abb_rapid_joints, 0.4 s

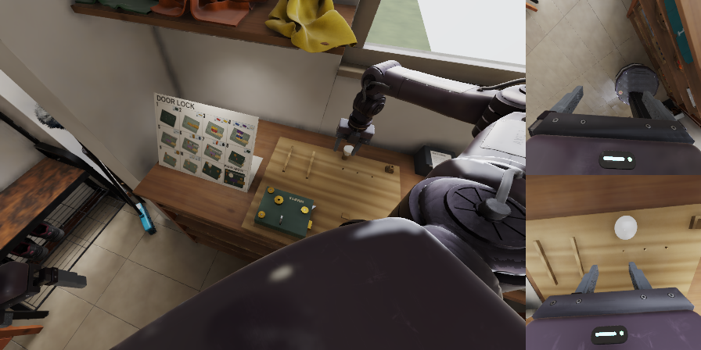R joints 83 84 -98 80 -75 2 -44, 393 -563 131, -1 1 -100, -76 -65 0, 56. L joints -10 120 10 136 -67 19 146, 333 310 265, 0 0 -100, 0 -100 0, 110. Torso joints 798. Base. Head -30 56. Camera 116 -37 697, 49 -28 -83, -50 -86 0
T_ROB_R: MoveAbsJ [83.1,84.3,-98.4,80.5,-75.1,2.3,-43.9], vmax, fine, tool0;
T_ROB_R: g_MoveTo 55.6;
T_ROB_L: MoveAbsJ [-10.5,119.9,10.3,136.4,-66.7,18.6,145.7], vmax, fine, tool0;
T_ROB_L: g_MoveTo 110.0;
Set_torso [797.8];
Set_base [0.0,0.0,0.0];
Set_head [-30.2,55.5];

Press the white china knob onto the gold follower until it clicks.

T_ROB_R: MoveAbsJ [85.9,76.0,-106.5,58.9,-71.8,9.6,-55.7], vmax, fine, tool0;
T_ROB_L: MoveAbsJ [-10.4,119.8,10.1,136.4,-66.7,18.5,145.7], vmax, fine, tool0;
Set_base [0.1,0.1,0.0];
Set_head [-30.1,55.5];
